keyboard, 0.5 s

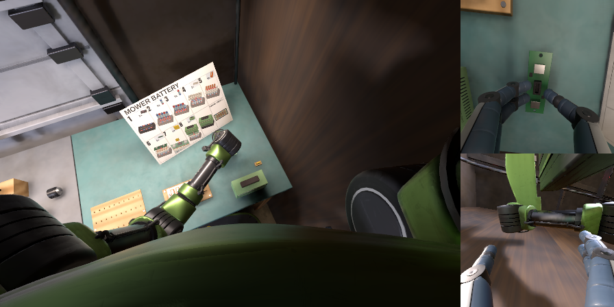R 229 519 -60, 4 -99 -13, 9 13 -99, 126, tips 0 -75 146, 12 74 147, -12 74 147. L -35 885 359, 1 100 -3, -39 3 92, 20, tips 0 19 145, 12 -18 147, -12 -18 147. Base. Head -7 68. Camera 1794, 0 93 37, 100 0 0

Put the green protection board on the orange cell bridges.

L> f18 s1 x1
